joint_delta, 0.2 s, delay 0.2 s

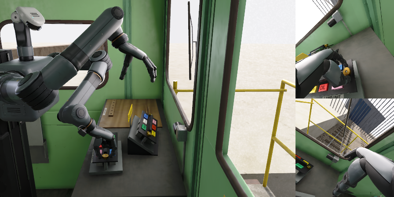R joints 80 65 -35 95 -108 99 -139, 561 -152 413, 0 0 -100, 100 0 0, 96, tips 17 -13 122, 29 106 123, 6 107 125, -18 107 121. L joints 104 5 -99 98 73 -90 145, 430 -176 84, 0 0 -100, -88 -47 0, 15, tips 16 -24 123, 25 -68 124, 6 -44 65, -13 -41 58. Torso joints 671. Base. Camera 655 -1095 639, -5 95 -31, 100 6 1

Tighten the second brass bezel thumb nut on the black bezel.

R501499500500500500501500 L466403558316649356694499t500499500i500501500m500499499r500500499 B500500500
